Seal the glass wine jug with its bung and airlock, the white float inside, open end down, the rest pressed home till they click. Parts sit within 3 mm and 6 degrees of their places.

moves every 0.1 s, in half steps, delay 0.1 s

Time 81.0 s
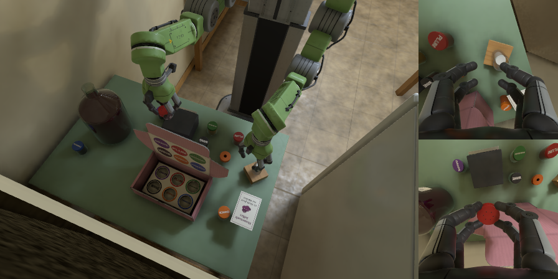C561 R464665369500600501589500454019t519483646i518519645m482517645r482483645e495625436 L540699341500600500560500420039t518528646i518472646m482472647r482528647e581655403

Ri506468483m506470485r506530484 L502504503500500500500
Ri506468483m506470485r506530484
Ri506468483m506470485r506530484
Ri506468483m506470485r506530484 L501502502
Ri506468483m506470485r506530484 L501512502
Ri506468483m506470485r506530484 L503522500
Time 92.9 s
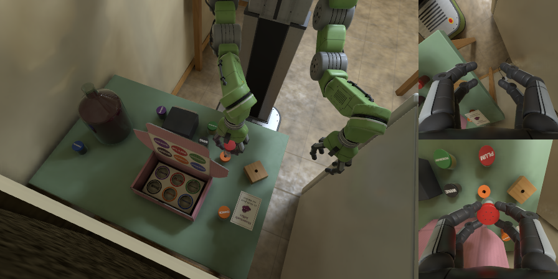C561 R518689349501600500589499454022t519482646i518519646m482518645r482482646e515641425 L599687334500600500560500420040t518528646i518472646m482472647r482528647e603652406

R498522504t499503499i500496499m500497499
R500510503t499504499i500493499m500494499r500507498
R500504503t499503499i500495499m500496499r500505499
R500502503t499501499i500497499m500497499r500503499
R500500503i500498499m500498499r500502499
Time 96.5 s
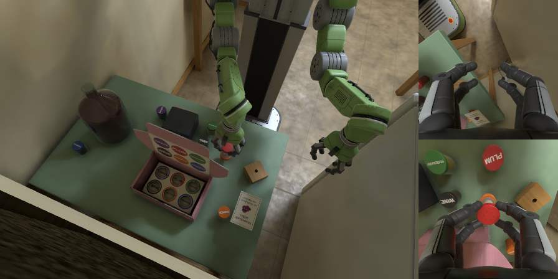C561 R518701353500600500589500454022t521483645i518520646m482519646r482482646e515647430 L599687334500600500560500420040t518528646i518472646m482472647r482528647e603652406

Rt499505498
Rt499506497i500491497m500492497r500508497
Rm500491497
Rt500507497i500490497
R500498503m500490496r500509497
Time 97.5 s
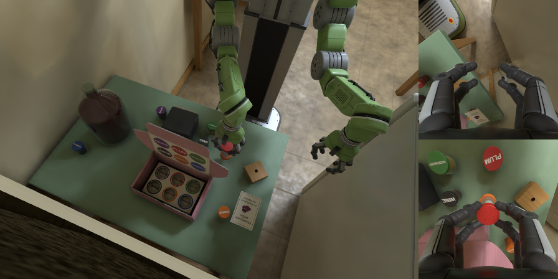C561 R518699353500600500589500454021t520482645i518519646m482517645r482482646e515645430 L599685334500600500560500420040t518528646i518472646m482472647r482528647e603650406

R500442503t499504499i500494499m500494499r500508498e499448496 L498442504e499444496
R500444503t499503499i500495499m500496499r500507498e499448496 L500444503e499446496
R498454501i500495499e499452498 L500454503e499454498
R498470504t499502500i500496499m500496499r500505499e499462498 L500470503e499468498
Rt499501500i500497499m500498499r500503499
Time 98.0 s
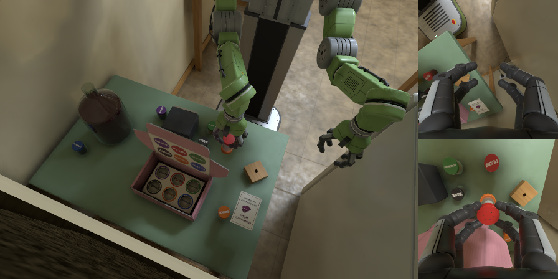C561 R519685353500600500589500454022t519481646i518520646m482519646r482482646e515631430 L599671334500600500560500420040t518528646i518472646m482472647r482528647e603636406

R500496503t499500500i500498500r500502500
Ri500499500m500499500r500502500 L500498503
Rt499500500m499500500r500501500
Ri499500500
Rr499501500
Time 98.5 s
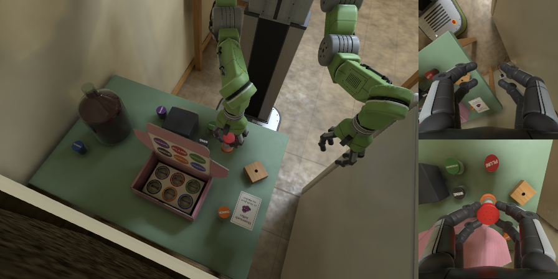C561 R518683353500600500589500454024t519480646i518520647m482519646r482481647e515629430 L599670334500600500560500420040t518528646i518472646m482472647r482528647e603635406

R497492502t500499500r499500500
R489476505r499500500
R472462509t500501500r499501500
R447454518t500504499i499496499m499497499r499504499
R422454525t500507498i499493498m499493498r499509497
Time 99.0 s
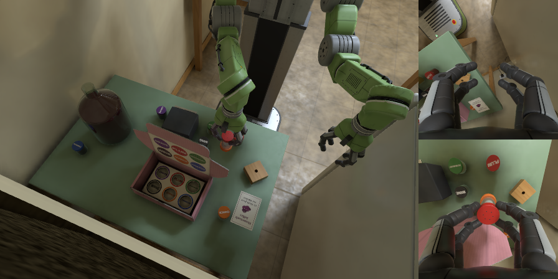C561 R516679354500600500589500454026t519479646i518521647m482520646r482480647e514628431 L599670334500600500560500420040t518528646i518472646m482472647r482528647e603635406

R406456529t500504499i499494498m499495499r499507498
R399460529t500502499i499496498m499496499r499504498
R399462529t500501500i499497499m499498500r499502499
R399462529t499500500i499498500m499499500r499501500
R399460529t500501499i499497499m499498499r499502499
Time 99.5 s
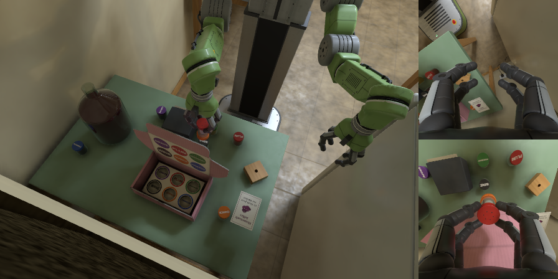C561 R496669359500600499589499454025t519480646i518521646m482520646r482482646e506624434 L599670334500600500560500420040t518528646i518472646m482472647r482528647e603635406

R400460531t500501499i499497499m499498499r499502499
R400458531i499497499m499498499r499503499
R400458531t500504499i499495499m499495499r498506499
R400456528t500508497i498489496m499490497r498512496
R402454527t500512496i498483494m499484495r498517494
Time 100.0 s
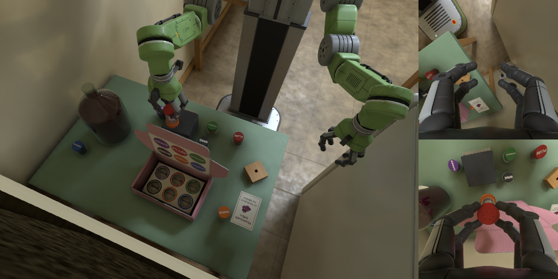C561 R467658367500600499589499454025t519480646i518521646m482519646r482481646e496617436 L599670334500600500560500420040t518528646i518472646m482472647r482528647e603635406

R403454529t500510497i498486495m499487496r498514495
R403454529t499507498i498488497m499489497r498512496
R403452529t499505499i498491498m499492498r498509497e449450494
R404450530t499503499i498494498m499495498r498506498
R406450529t500501500i498496499m499497499r498503499
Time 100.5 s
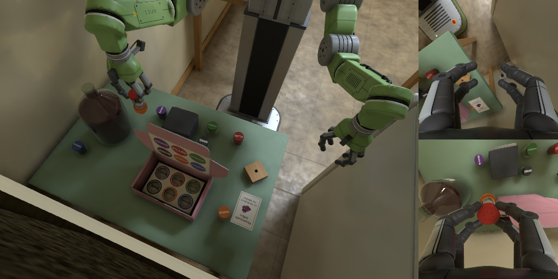C561 R441647373501600500589499454023t519481646i518520647m482519646r482483646e484606434 L599670334500600500560500420040t518528646i518472646m482472647r482528647e603635406

R406450529500500500500t500501500i498497499m499498499r498502499
R405448528t499500500i499498500m499499500r498501500
R405448528i499499500m499499500r499501500
R406450529t499500500i499499500m499500500r499501500
R409456530r499501500
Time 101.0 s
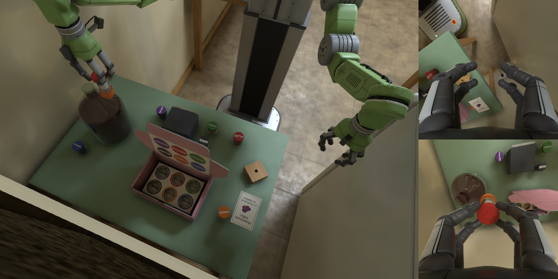C561 R416635380501600500589499454025t519480646i518521647m482520647r482481646e469593432 L599670334500600500560500420040t518528646i518472646m482472647r482528647e603635406

R416472527r499500500
R432492521r499500500
R465512512t500499500i499500500r499500500
R491520504r499500500
R504516499r499501500
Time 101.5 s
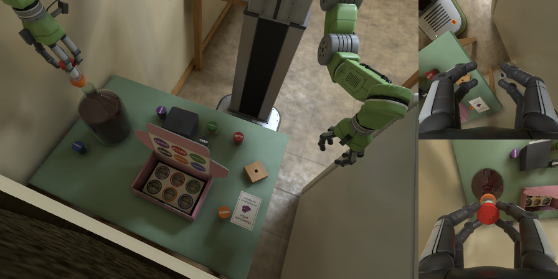C561 R397630385502600500589499454026t518479646i518521647m482520647r482480647e456584432 L599670334500600500560500420040t518528646i518472646m482472647r482528647e603635406

R504506499t500503499i499497499m499498499r499503499
R506502501t500506498i499494498m499495498r499507498
Rt500507498i499492497m499494498r499508497
R504500502i499492497m499494498r499508497
Ri499493498m499494499r499507498
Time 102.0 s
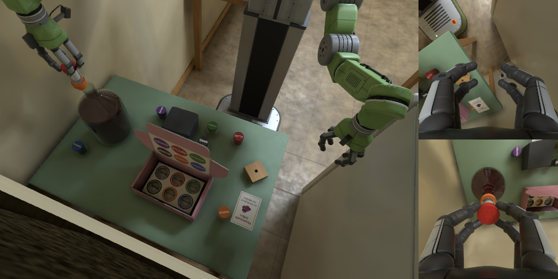C561 R397633385501600500589499454025t519480646i518521647m482519646r482482646e456587432 L599670334500600500560500420040t518528646i518472646m482472647r482528647e603635406

Rt500504499i499494498m499495499r499505498
Rt500503499i499494499m499495499r499505499
Rt500502499i499495499m499496499r498504499
Ri499496499m499497499r498503499
R504496502t500501499i499497498m499498499r498502499
R506496501t500503499i499496499m499497499r498503499
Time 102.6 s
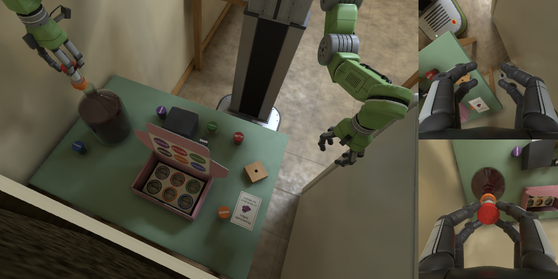C561 R397633385501600500589499454025t519480646i518521647m482519646r482482646e456587432 L599670334500600500560500420040t518528646i518472646m482472647r482528647e603635406

Rt500505499i498493498m498494499r498507498
Rt500509498i498488497m498489497r498512496
Rt500512496i498483494m498485495r498517494
Rt500508497i498487496m498489496r498512496
Rt499505498i498492497m498493497r498508497
R508502511t499502499i498494498m498496498r498504498
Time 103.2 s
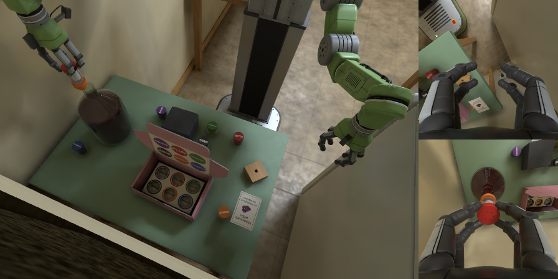C561 R398632385501600500589499454022t520482646i518520646m482518646r482483646e457587432 L599670334500600500560500420040t518528646i518472646m482472647r482528647e603635406

R513510522t499501500i498496499m498498499r498503499
R513520525t500501500i498497500m499498500r498502500
R509526516t500504499i498495499m499496499r498505499
R505528507501500502500t500505498i498494498m498495499r498506498
R504528502t500503499i498495498m499496499r498504498
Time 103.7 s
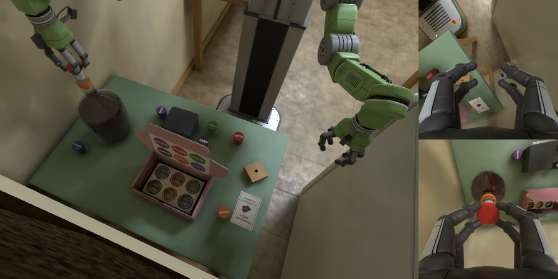C561 R399636388500600500589500454025t519480646i518521647m482519646r482481646e459592434 L599670334500600500560500420040t518528646i518472646m482472647r482528647e603635406

R503518500t500501499i498496499m499497499r498503499
R504508502t499500500i499497499m499498500r498501500
Rt499502499i499497499m499498499r498502499
Rt500506498i498492497m499493498r498508497
Rt500508497i498490497m498491497r498510496
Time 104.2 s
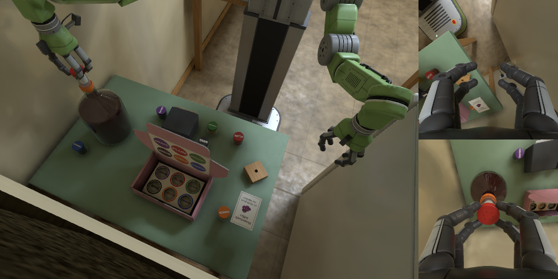C561 R399640389500600500589500454025t519480646i518521646m482519646r482481646e459595435 L599670334500600500560500420040t518528646i518472646m482472647r482528647e603635406

Ri498489497m499490497r498511497
Rt500503499i499495499m499496499r499505499
Rt500499500i500501500m500501500r500499500
Rt500498500m500502500r500498500
Rt499498500i500502500m500502500r500498500
Rt499497500i500502500m500503500r500497500
Rt500496500i500504500m500504500r500496500
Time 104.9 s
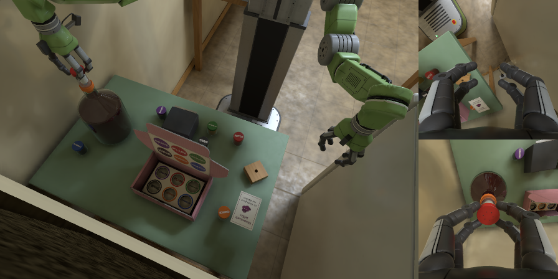C561 R399640389500600500589500454027t519479645i518522646m482520646r482480646e459595435 L599670334500600500560500420040t518528646i518472646m482472647r482528647e603635406

Rt500490501i500509500m500510500r500489500
Rt500493501i500507500r500491500
Ri500505500
hold
R502510503t500499500
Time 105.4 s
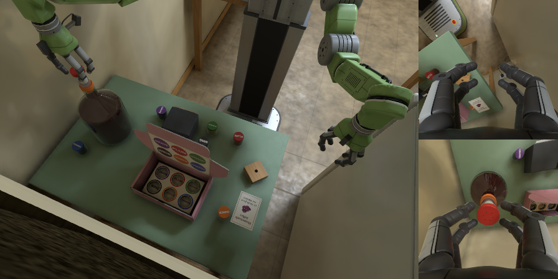C561 R399641389500600500589500454044t519470646i518530646m482530646r482470646e459595435 L599670334500600500560500420040t518528646i518472646m482472647r482528647e603635406

R502530503
R502550503
R502560503e504534502
R502558503e504528502
R504548502
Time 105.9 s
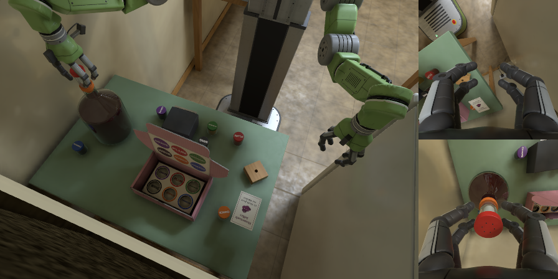C561 R399650389500600500589500454046t519469646i518530646m482531646r482469646e460600435 L599670334500600500560500420040t518528646i518472646m482472647r482528647e603635406

R504528502
R504512502
hold
hold
hold
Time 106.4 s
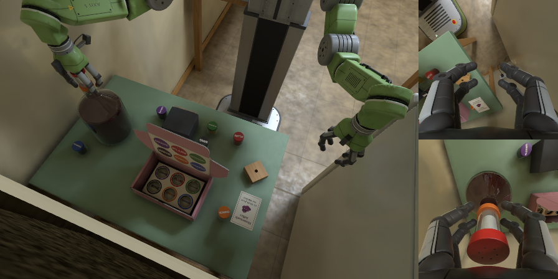C561 R399657389500600500589500454046t519469646i518530646m482531646r482469646e461604436 L599670334500600500560500420040t518528646i518472646m482472647r482528647e603635406

Rt500506500i500494500m500495500r500505500
Rt500511500i500489500m500489500r500511500
Rt500512500i500488500m500489500
Rt500504500i500497500m500496500r500504500
Rt500509497i500485495m500486496r500514496
Rt500523489i500466483m500467484r500534484
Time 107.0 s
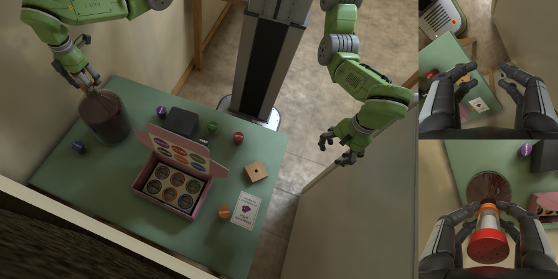C561 R399657389500600500589500454026t519480647i518521647m482522646r482477646e461604436 L599670334500600500560500420040t518528646i518472646m482472647r482528647e603635406

Rt500534480i500453468m500453469r500548469
Rt499533480i500455469m500454469r500547468
R502502503
R502510503t498531482
R504514502r500545470
